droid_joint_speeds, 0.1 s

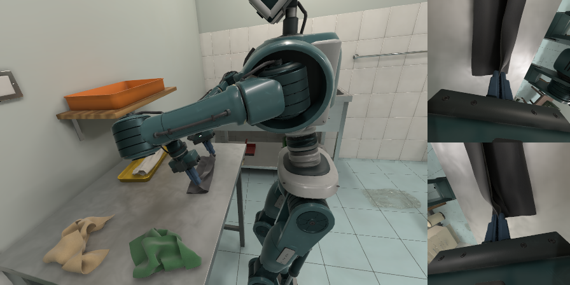R joints 73 43 -102 96 93 -82 -40, 363 -204 859, -39 -1 -92, 92 3 -39, 2. L joints 79 21 -109 92 101 -74 -20, 347 58 870, -39 -1 -92, -92 -4 39, 2. Torso joints 467. Base. Camera 64 645 1330, 29 -86 -42, -96 -27 -10

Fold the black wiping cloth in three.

[-0.06, -0.12, 0.01, -0.26, 0.11, -0.07, -0.14, 0.99, -0.15, -0.07, 0.05, -0.36, 0.17, -0.10, -0.33, 1.00, 0.000, 0.000, 0.000, 0.00]
